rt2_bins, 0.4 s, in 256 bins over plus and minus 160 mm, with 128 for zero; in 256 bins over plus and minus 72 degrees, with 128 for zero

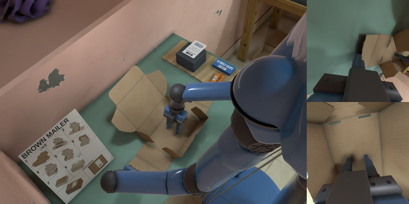R 452 23 18, 0 23 -97, 100 3 0, 40. L 442 306 28, 2 -48 -88, 2 -88 48, 0. Base. Camera 23 555 1195, 41 -41 -81, -80 -60 -10

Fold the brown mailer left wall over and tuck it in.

0 128 128 128 128 128 128 146 129 100 168 104 128 128 255 128 128 128
